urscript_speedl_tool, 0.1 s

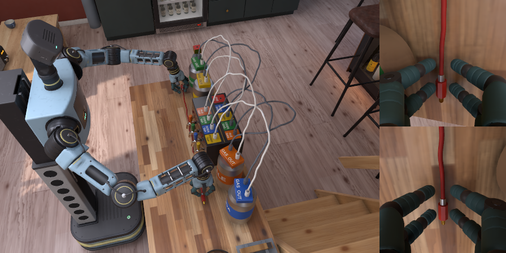R 21 1172 607, 0 100 1, 99 0 14, 18, tips 18 -17 131, 19 17 131, -19 17 131, -19 -17 131. L -79 1184 1259, 24 97 2, -96 24 -13, 18, tips 18 17 131, 19 -17 131, -19 -17 131, -19 17 130. Base. Camera 1206, -2 77 64, 100 3 0

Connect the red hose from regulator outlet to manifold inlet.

speedl(in_tool([-0.001, 0.001, 0.029, 0.00, 0.00, 0.00]), a=5) # right
rq_move(212) # right
set_thumb([0.000, 0.000, 0.000]) # right
set_index([0.000, 0.000, 0.000]) # right
set_middle([0.000, 0.000, 0.000]) # right
set_ring([0.000, 0.000, 0.000]) # right
speedl(in_tool([-0.001, 0.009, 0.013, -0.05, 0.00, 0.00]), a=5) # left
rq_move(212) # left
set_thumb([0.000, 0.000, 0.000]) # left
set_index([0.000, 0.000, 0.000]) # left
set_middle([0.000, 0.000, 0.000]) # left
set_ring([0.000, 0.000, 0.000]) # left
set_base([0.000, 0.000, 0.00])
